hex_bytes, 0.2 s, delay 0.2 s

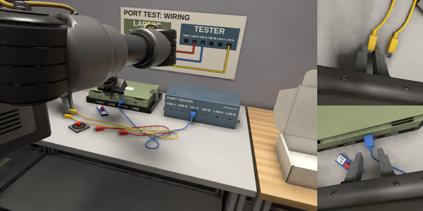R -153 393 913, 15 80 58, 96 1 -27, 30. L -362 456 900, 10 99 -2, -28 1 -96, 12. Base. Camera 476, 2 42 91, 100 -6 0

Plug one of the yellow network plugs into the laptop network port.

7C581D7A496176C832BAC8B27E96E58418678F3FFF800800800
